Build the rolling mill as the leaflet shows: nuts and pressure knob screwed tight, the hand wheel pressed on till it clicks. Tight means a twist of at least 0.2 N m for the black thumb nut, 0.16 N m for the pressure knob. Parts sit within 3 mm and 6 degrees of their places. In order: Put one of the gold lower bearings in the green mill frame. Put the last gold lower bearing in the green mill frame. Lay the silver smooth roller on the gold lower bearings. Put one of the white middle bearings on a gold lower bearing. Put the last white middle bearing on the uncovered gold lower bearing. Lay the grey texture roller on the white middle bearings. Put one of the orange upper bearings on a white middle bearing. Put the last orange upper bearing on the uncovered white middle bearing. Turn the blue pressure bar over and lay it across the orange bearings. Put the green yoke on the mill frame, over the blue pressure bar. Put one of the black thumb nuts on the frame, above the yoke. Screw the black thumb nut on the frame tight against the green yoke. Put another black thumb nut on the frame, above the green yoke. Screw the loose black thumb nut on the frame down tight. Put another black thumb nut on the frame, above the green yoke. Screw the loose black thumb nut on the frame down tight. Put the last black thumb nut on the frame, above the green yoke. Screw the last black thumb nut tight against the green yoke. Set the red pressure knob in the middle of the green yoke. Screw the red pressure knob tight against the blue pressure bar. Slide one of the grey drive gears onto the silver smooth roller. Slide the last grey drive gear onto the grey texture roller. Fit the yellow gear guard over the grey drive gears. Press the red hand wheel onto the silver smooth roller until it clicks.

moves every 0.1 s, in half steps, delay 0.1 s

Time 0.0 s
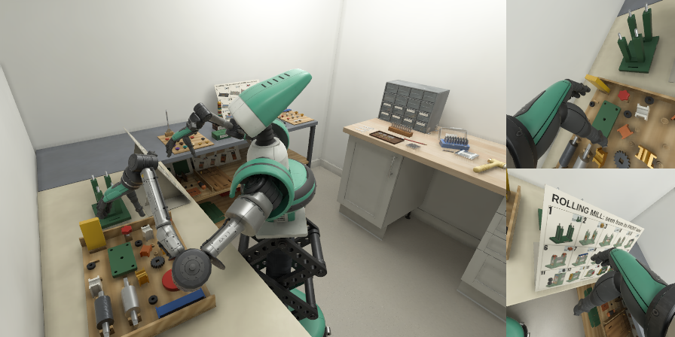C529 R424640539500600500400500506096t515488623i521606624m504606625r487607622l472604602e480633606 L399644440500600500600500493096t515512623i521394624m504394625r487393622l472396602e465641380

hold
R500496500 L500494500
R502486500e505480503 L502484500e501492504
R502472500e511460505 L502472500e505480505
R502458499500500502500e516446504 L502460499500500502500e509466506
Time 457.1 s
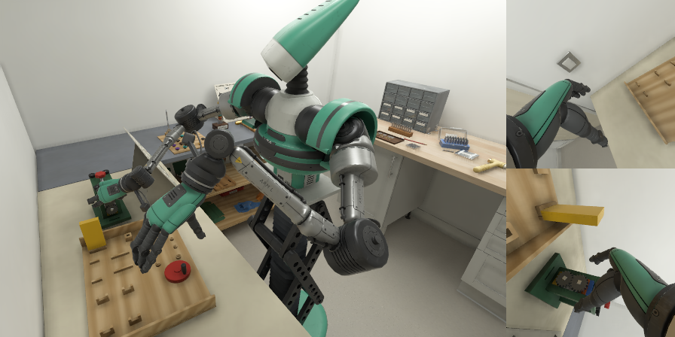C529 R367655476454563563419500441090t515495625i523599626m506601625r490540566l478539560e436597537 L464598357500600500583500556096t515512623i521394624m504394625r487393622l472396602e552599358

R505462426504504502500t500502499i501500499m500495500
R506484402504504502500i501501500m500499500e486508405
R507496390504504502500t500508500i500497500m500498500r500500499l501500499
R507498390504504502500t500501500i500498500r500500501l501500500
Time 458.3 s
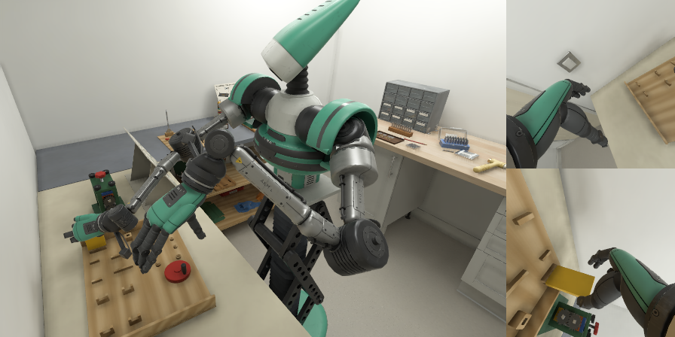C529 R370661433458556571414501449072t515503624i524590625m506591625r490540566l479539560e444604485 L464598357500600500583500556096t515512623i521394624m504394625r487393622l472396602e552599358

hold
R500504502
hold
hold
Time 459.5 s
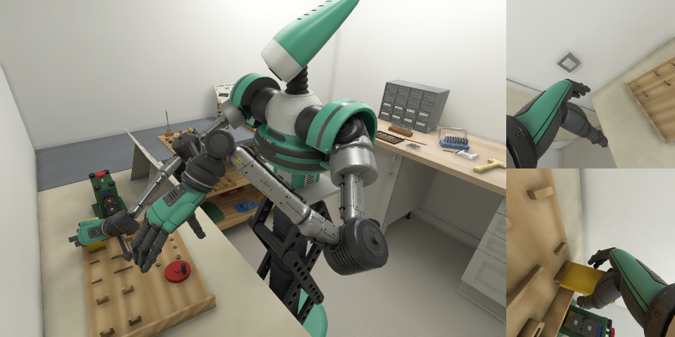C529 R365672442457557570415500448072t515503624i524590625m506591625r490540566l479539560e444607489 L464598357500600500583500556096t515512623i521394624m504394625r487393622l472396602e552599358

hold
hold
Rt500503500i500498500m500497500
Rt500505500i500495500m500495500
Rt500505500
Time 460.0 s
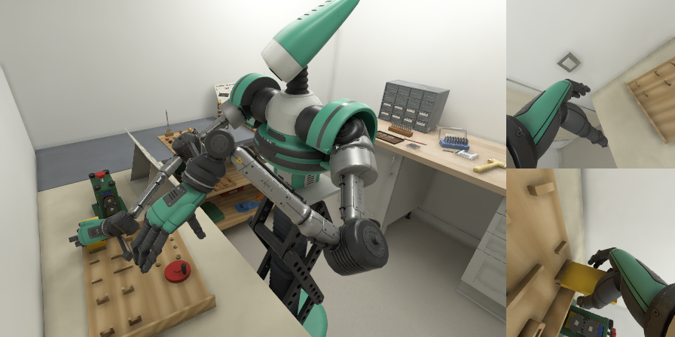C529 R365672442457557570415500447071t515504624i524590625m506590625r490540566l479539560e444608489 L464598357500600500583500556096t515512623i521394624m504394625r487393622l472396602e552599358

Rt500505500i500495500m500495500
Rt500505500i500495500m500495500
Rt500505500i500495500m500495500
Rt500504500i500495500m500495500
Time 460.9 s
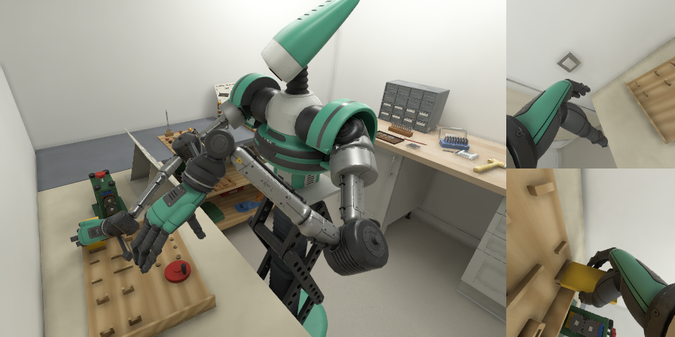C529 R365672442457557570415500448052t515514624i524581625m506581625r490540564l479539558e444608489 L464598357500600500583500556096t515512623i521394624m504394625r487393622l472396602e552599358

Rt504544486i498476495m499477494r500500497
Rr500500497l500500498
R500498500r500500497l500500498e496492498
R500490500
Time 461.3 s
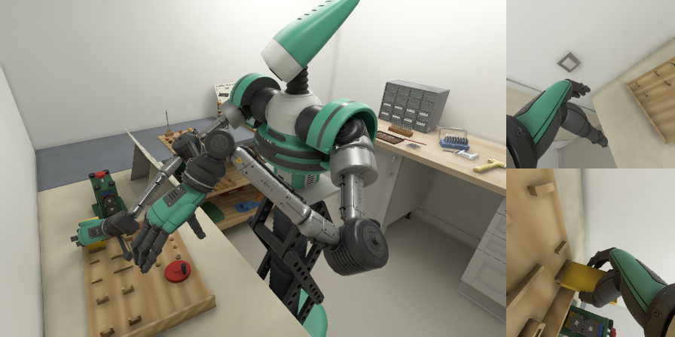C529 R365672442457557570415500447052t515514624i524580625m506580625r491540561l479539555e444608489 L464598357500600500583500556096t515512623i521394624m504394625r487393622l472396602e552599358

R500478502r500501497l500501498
R500458502
R500444500
R500456500r499501499l500501498
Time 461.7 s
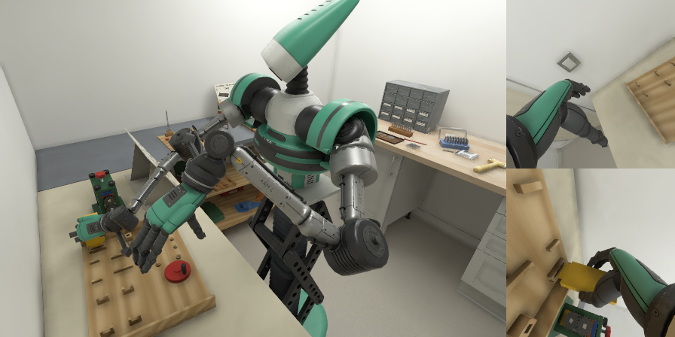C529 R365666442456557570415500447052t516514624i524580625m506580625r491541558l479540553e442605492 L464598357500600500583500556096t515512623i521394624m504394625r487393622l472396602e552599358

R500482500
R500496500
Rr500501499l500501499
hold
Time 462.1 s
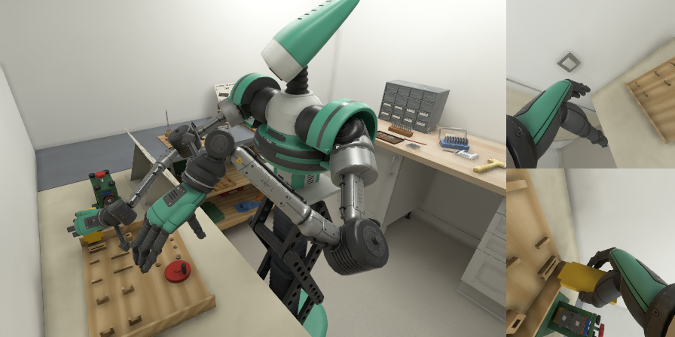C529 R365662442457557570415500447052t516514624i524580625m506580625r490541557l478541551e440603494 L464598357500600500583500556096t515512623i521394624m504394625r487393622l472396602e552599359

hold
R502486540508496504500
R505474580513494509500
R506480603515494509500
R506492601516494507500
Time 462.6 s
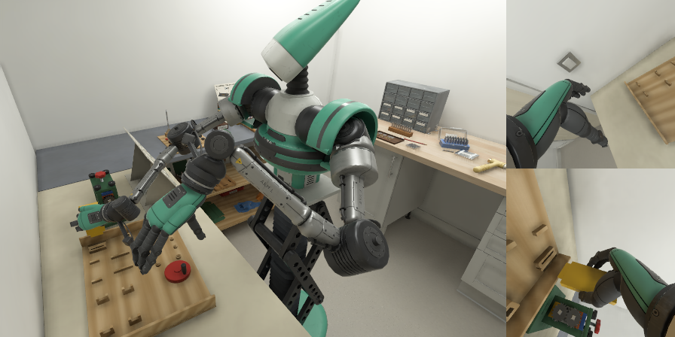C529 R365659450453552571416500445052t516514624i524580625m506580625r490542556l478542551e437603504 L464598356500600500583500556096t515512623i521394624m504394625r487393622l472396602e552599358

R504498600515494509500e491486588
R504504596515494509500
R501514578514496507500
R498530558510498505500
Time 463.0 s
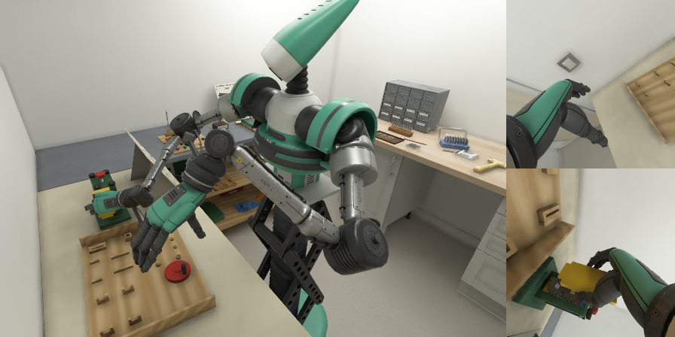C529 R366658471447541574419500441052t516514624i524580625m506580625r490542556l478542551e435601523 L464598357500600500583500556096t515512623i521394624m504394625r487393622l472396602e552598359

R494544536t503544485r500501499
R493550522502500500500
R496534508
R498514504
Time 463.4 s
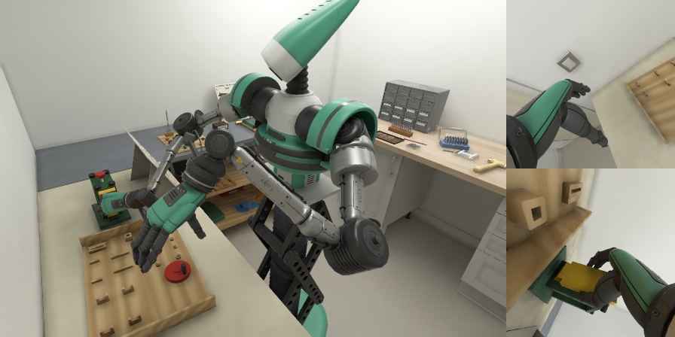C529 R365666480445537575420501441051t515514624i524580625m506580625r490543556l478542550e437603527 L464598357500600500583500556096t515512623i521394624m504394625r487393622l472396602e553599358

hold
hold
hold
R500504500
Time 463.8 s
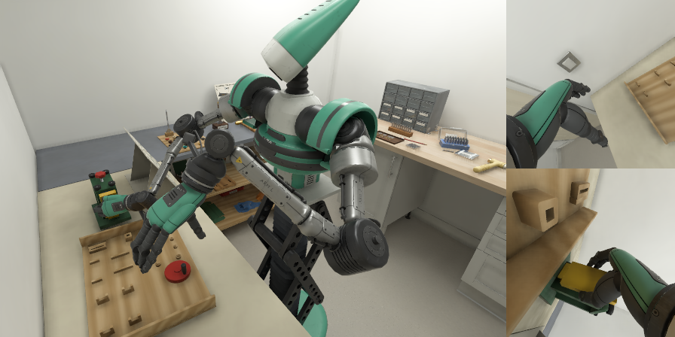C529 R365668480445537575420501440051t515514624i524580625m506580625r490543555l478542550e437604526 L464598357500600500583500556096t515512623i521394624m504394625r487393622l472396602e552598359

R500508500500498500500
R500510500
R500510502
R502506500
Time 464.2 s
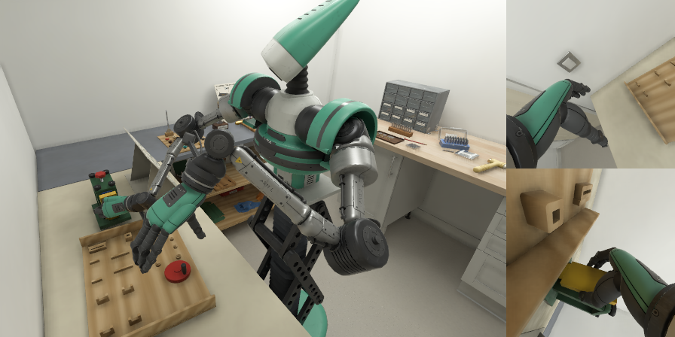C529 R364670480444537574420501440051t515514624i524580625m506580625r490543555l478542550e437604526 L464598357500600500583500556096t515512623i521394624m504394625r487393622l472396602e552598359

R504502498
R506502494
R507502490
R502500494496500504500
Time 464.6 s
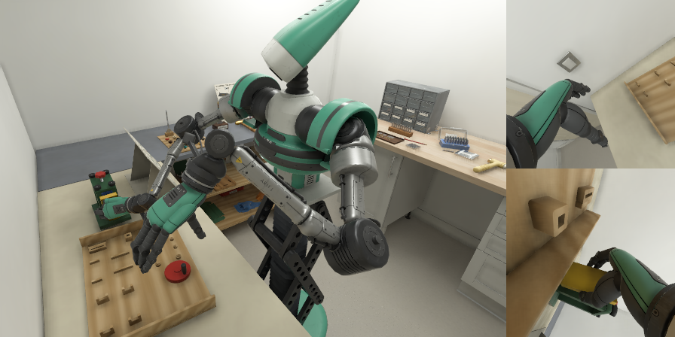C529 R365671479444537574420501440051t515514624i524580625m506580625r490543555l478542550e437605526 L464598357500600500583500556096t515512623i521394624m504394625r487393622l472396602e552598359

R498498498492500506500
R498498504496500496500
R498498506503500484500
R493498510495500486500
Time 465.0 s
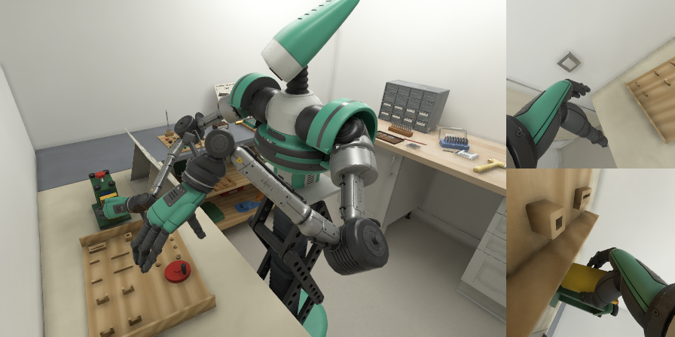C529 R365671479445539574420501440051t514514624i524580625m506580625r490543555l478542550e438605526 L464598357500600500583500556096t515512623i521394624m504394625r487393622l472396602e552599359

R491500511483500491500
R495500510
R498498506494500500500
R500498500498500500500
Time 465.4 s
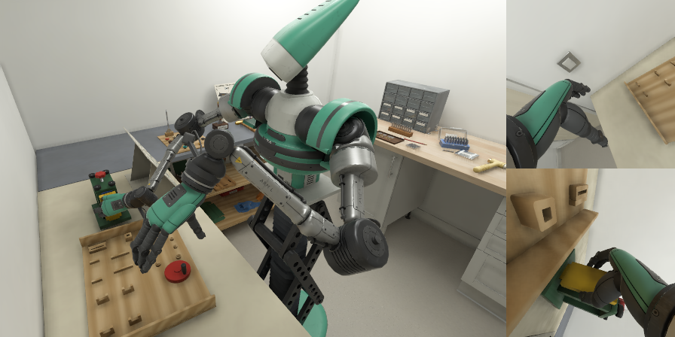C529 R364671481448548570420502440052t515514624i524580625m506580625r490543555l478542550e437603530 L464598357500600500583500556096t515512623i521394624m504394625r487393622l472396602e552598358

hold
R500500500
R498502502496500498500
R496506506494500496500
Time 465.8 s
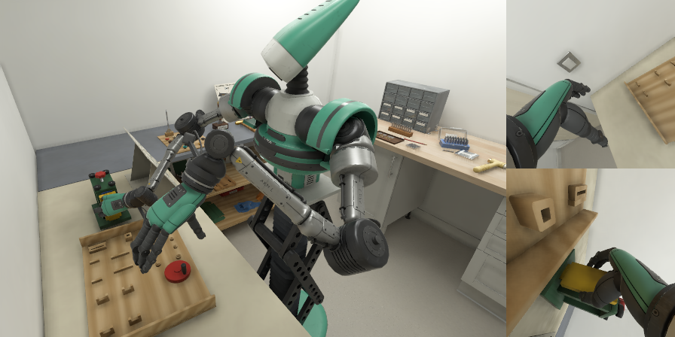C529 R364671481448549570420501440052t515514624i524580625m506580625r490543555l478542550e437603530 L464598357500600500583500556096t515512623i521394624m504394625r487393622l472396602e552598359

R496508508492500496500
R496508506492500496500
hold
R500500500498500498500
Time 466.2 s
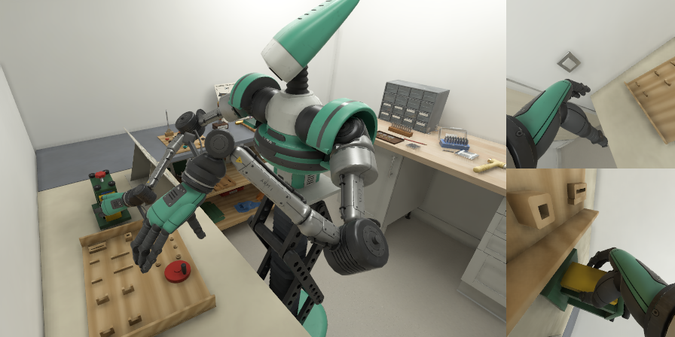C529 R363673482450554568420501440052t514514624i524580625m506580625r490543555l478542550e437603532 L464598357500600500583500556096t515512623i521394624m504394625r487393622l472396602e552598359

Re496494500
hold
hold
Rt503535491i499482497m500483495
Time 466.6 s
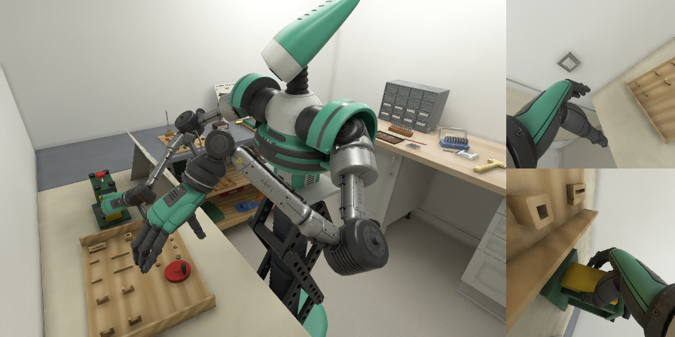C529 R363673482450554567420501440052t514514624i524580625m506580625r490543555l478542550e437602532 L464598357500600500583500556096t515512623i521394624m504394625r487393622l472396602e552599358

Rt501512499i500494500m500494499
Rt500499500i500501500m500501500
Rt500499500i500501500m500501500
Rt500499500i500502500m500502500
Rt500499500i500502500m500502500
Rt500495499i500505500m500505500r500499502l500499501
Rt500489499i500510500m500510500l501497503
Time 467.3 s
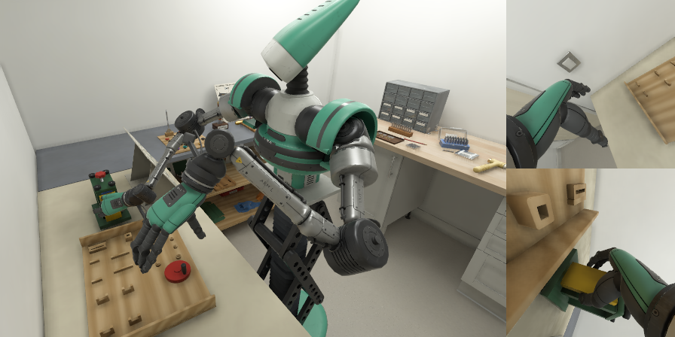C529 R363673482450554567420501440058t514510624i524583625m506583625r490543555l478542550e437602532 L464598357500600500583500556096t515512623i521394624m504394625r487393622l472396602e552599358

Rt501492500r500499505l500499504
Rt501497501i500503500m501504500l500500505
Rm501499500r500499507l500499505
R504496496t500502500r500499505l500500503
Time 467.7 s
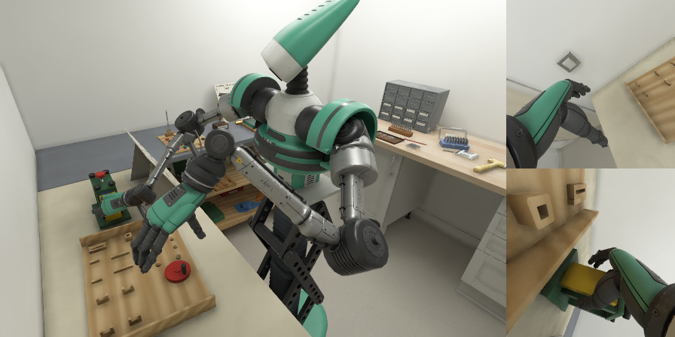C529 R363673482450554567420501440076t515501624i524592626m506592625r490541560l478540555e437602532 L464598357500600500583500556096t515512623i521394624m504394625r487393622l472396602e552599358

R509492489m500499500r500499503
R515486479r500500502l501500501
R522482469l501499502
R531474456
